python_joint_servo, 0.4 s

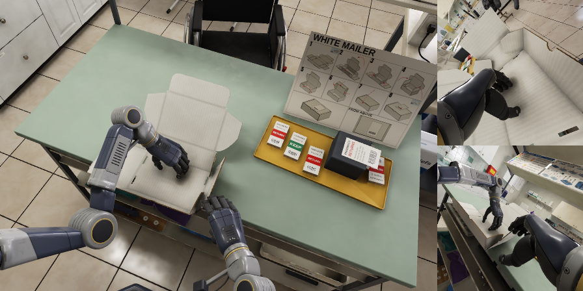R joints 32 5 1 123 67 -90 -44, 416 -178 967, 38 43 -82, 65 50 57, 62, tips 15 8 124, 21 85 125, 4 85 125, -12 86 122, -27 88 109. L joints -30 54 41 62 5 -106 -86, 546 15 867, 1 0 -100, -1 100 0, 52, tips 15 -13 124, 21 -81 125, 4 -81 125, -12 -81 122, -28 -83 109. Torso joints 548. Base. Camera 159 -271 1753, 51 17 -84, 37 -93 4
right.servo_j([0.555, 0.088, 0.020, 2.155, 1.172, -1.577, -0.766])
right.gripper.move(0.062)
right.move_thumb(0.015, 0.008, 0.124)
right.move_index(0.021, 0.085, 0.125)
right.move_middle(0.004, 0.085, 0.125)
right.move_ring(-0.012, 0.086, 0.122)
right.move_little(-0.027, 0.088, 0.109)
left.servo_j([-0.519, 0.939, 0.716, 1.087, 0.093, -1.847, -1.502])
left.gripper.move(0.052)
left.move_thumb(0.015, -0.013, 0.124)
left.move_index(0.021, -0.081, 0.125)
left.move_middle(0.004, -0.081, 0.125)
left.move_ring(-0.012, -0.081, 0.122)
left.move_little(-0.028, -0.083, 0.109)
torso.move(0.548)
base.move(0.000, 0.000, 0.000)

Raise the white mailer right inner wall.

right.servo_j([0.486, 0.277, -0.168, 2.378, 0.782, -1.762, -0.304])
right.gripper.move(0.063)
right.move_middle(0.004, 0.086, 0.125)
left.servo_j([-0.520, 0.924, 0.724, 1.077, 0.096, -1.831, -1.507])
left.gripper.move(0.054)
left.move_thumb(0.017, -0.013, 0.125)
left.move_index(0.021, -0.082, 0.126)
